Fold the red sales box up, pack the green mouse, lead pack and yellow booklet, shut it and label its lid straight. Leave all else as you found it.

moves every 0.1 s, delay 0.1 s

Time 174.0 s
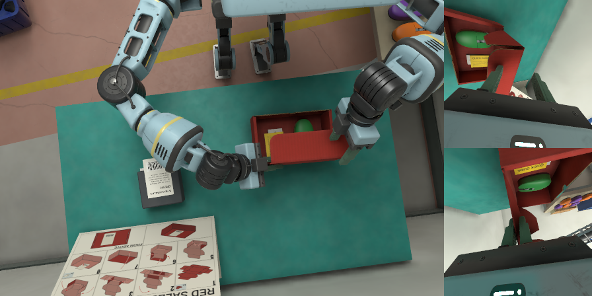C586 R541729254581557509489500599008e439709300 L572705261490589456513457411062e637684325

L502516495519503506500
L502515496518503506500
L501516497518504506500
L501517498518505507493
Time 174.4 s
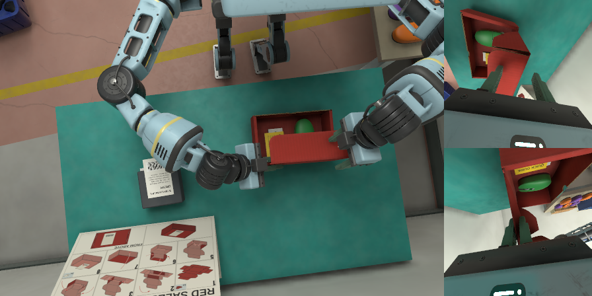C586 R541729254581557509489500599008e439709300 L572710259479596482512484402062e631688321

L500517500518505507500
L500513502517505506490
L500509505513504505500
L501506506508503503500
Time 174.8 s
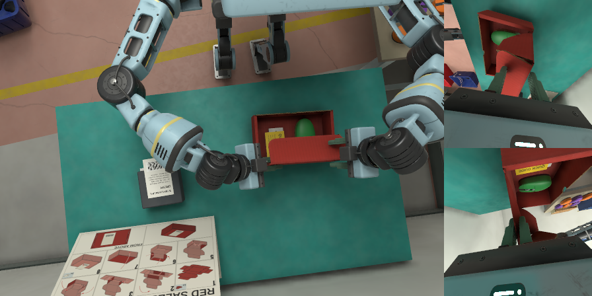C586 R540729254581558509489501599008e439709300 L572714260469595507505509401046e626693317

L501505504504502501500
hold
L500503499
hold
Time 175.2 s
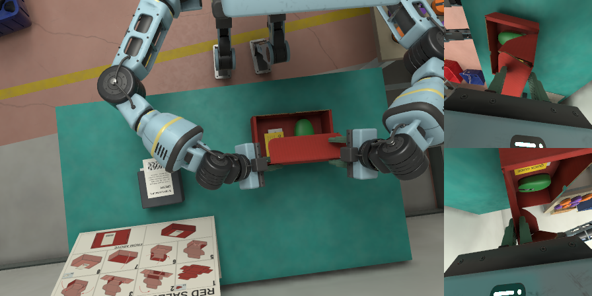C586 R540729254581558509488501599008e439709300 L572715262468594511504513401046e625693317

R500500500501501500514
R501500503501503500500
R501500506501504500529
R499500509
